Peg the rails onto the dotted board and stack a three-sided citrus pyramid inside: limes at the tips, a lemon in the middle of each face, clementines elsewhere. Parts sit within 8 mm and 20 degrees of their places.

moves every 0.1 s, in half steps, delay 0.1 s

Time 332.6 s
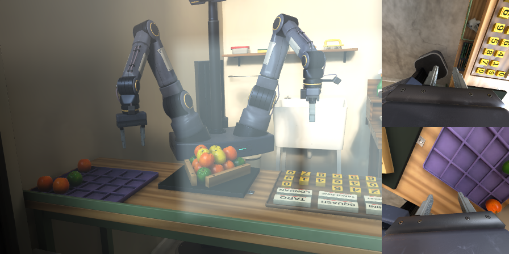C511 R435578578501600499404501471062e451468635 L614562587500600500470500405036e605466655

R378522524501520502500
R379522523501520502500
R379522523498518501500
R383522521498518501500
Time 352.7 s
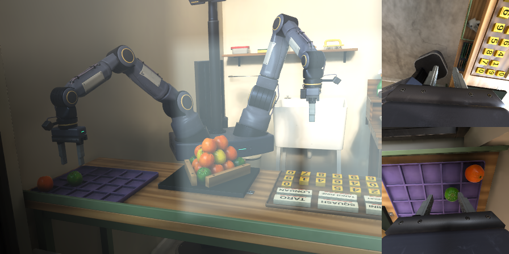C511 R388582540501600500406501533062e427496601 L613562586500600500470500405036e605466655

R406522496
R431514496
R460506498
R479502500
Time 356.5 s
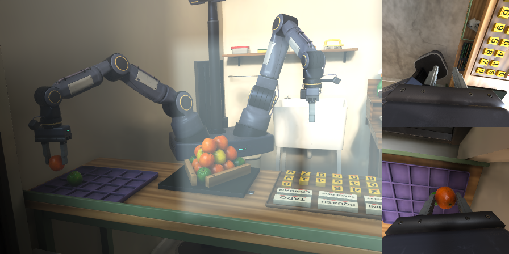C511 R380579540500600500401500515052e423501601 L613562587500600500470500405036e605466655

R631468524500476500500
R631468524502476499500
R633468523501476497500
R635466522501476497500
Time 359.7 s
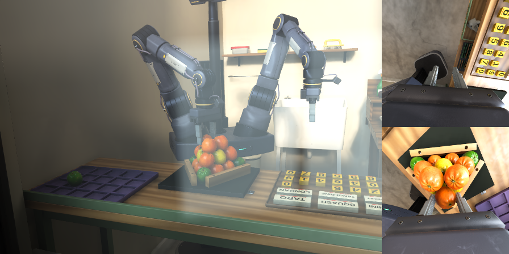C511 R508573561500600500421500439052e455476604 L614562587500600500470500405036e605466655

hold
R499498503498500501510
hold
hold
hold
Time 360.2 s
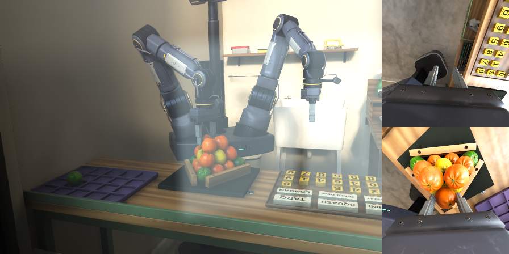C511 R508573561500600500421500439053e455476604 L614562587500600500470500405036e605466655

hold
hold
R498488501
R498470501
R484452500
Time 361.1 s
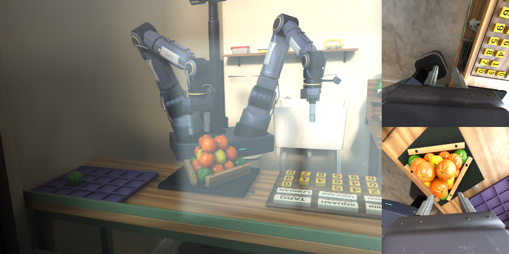C511 R499562560500600499419500441062e452472614 L614562587500600500470500405036e605466655

R371504488500510500500
R370510489500512500500
R371516488500512500500
R377524490501510502500
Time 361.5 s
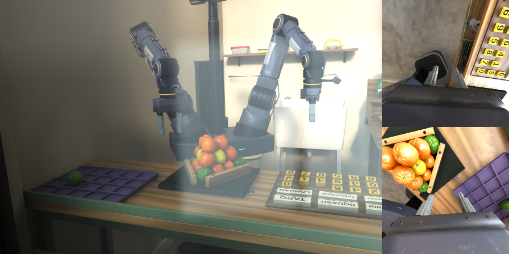C511 R473562557500600500415500447062e449471624 L614562587500600500470500405036e605466655

R376532488501510502500
R376536488498512501500
R377538490498512501500e470520480
R379536490498512501500
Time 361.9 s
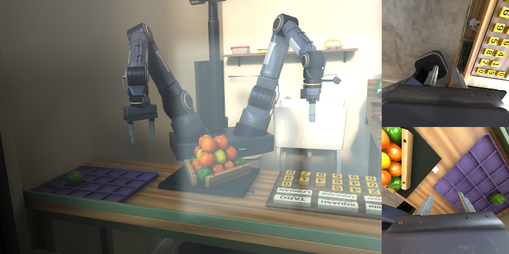C511 R447569554501600500411501454062e446472623 L614562586500600500470500405036e605466655

R378536489501512502500
R376538488501512502500
R378538489498510501500
R378538489498510501500
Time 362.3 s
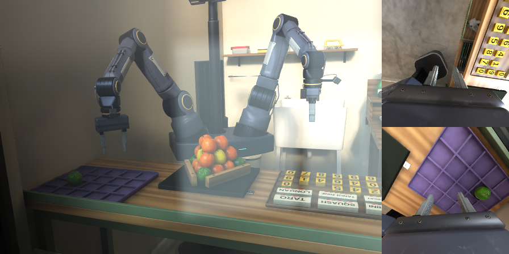C511 R422577551500600501408501462062e438478617 L614562587500600500470500405036e605466655

R383536488498512501500
R396532490498510501500
R411526493499508503500
R437518494501506502500
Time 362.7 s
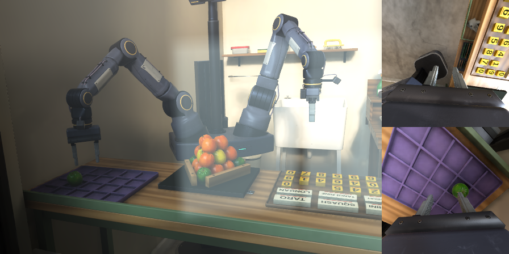C511 R398585549501600500405500469062e429488610 L613562586500600500470500405036e605466655

R466510496
R483504498498502501500
hold
hold
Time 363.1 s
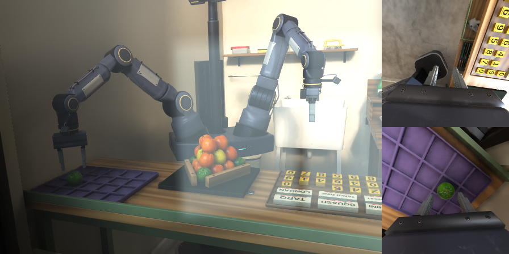C511 R388588548500600500404500472062e425493607 L613562586500600500470500405036e605466655

hold
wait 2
R504496502
hold
hold
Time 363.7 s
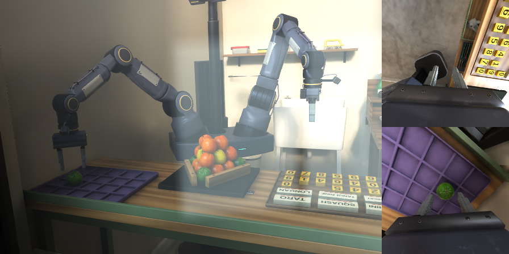C511 R388588548500600500404500472062e425493607 L613562586500600500470500405036e605466655

hold
R501510502
R501524502e488516495
R501536502e485520495
R501538502500500500496
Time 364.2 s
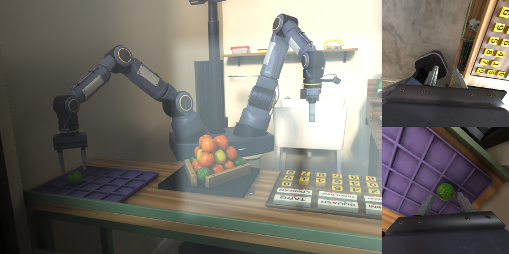C511 R388590548500600500404500472062e424494607 L613562587500600500470500405036e605466655

R501532502
R501528502
R501514502
R502504503
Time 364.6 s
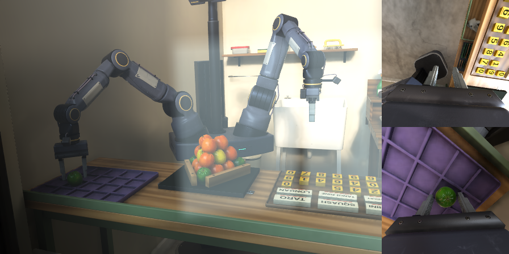C511 R388597547500600500404500472061e422498605 L613562586500600500470500405036e605466655

R501498502500500500496
R501498502
R501498502500500500496
hold
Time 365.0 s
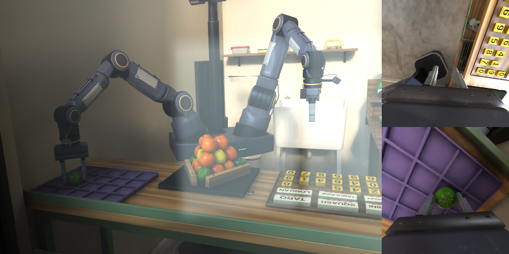C511 R388598548500600500404500472054e422498605 L613562587500600500470500405036e605466655

hold
R501496502500500500496
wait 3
R501484502
R503468501500500500506
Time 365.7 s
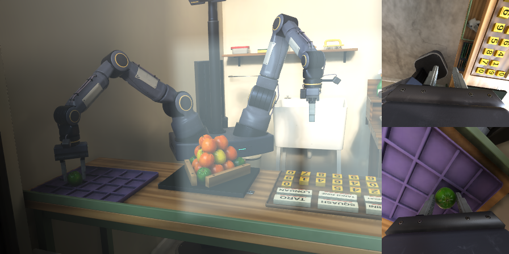C511 R388598548500600500404500472052e422498605 L613562586500600500470500405036e605466655

R513444502
R525426504
R556420505
R586424506
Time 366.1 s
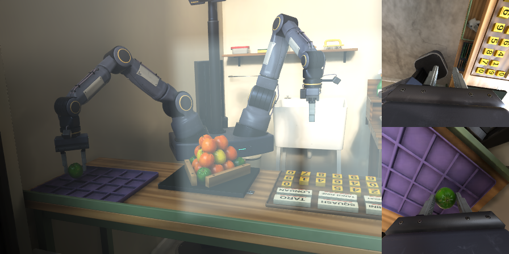C511 R391588548500600500404500472051e425493608 L613562586500600500470500405036e605466655

R611436508
R620446508
R622452509500498500500
R620452508
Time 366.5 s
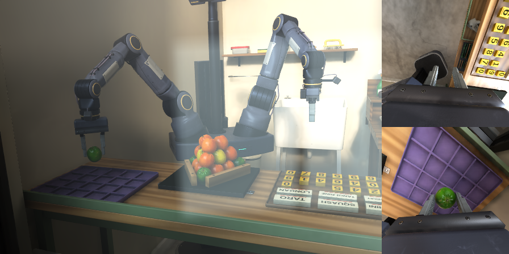C511 R411575549500600500404500472051e436481614 L613562587500600500470500405036e605466655

R622452509
R622452509
R618454509
R621452507
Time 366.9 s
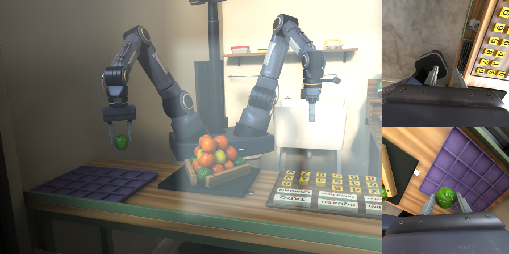C511 R436566550499600500404499471051e444474621 L614562587500600500470500405036e605466655

R620454508499498498500
R620454508
R620460508
R624464508
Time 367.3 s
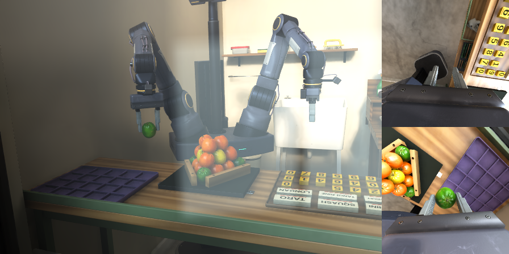C511 R460556551499600500405499470051e449471624 L614562587500600500470500405036e605466655

R627474508e506506469
R627482508
R624492508
R627498508
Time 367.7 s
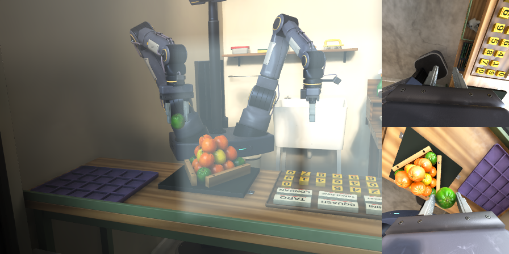C511 R486551553499600500405499470051e450471619 L614562587500600500470500405036e605466655

R615512508502498499500
R594526508
R556536505
R525540504
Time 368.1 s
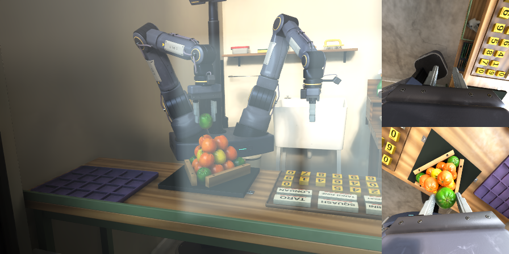C511 R510553554499600501405500469051e456474607 L614562586500600500470500405036e605466655

R504536502
R498530501
R497516502
hold
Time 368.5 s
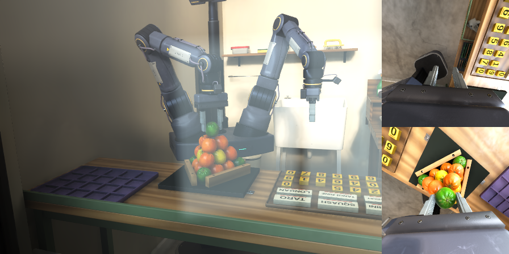C511 R513561554500600500405500469051e458476603 L614562587500600500470500405036e605466655

hold
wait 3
R498500501
R497500502
hold
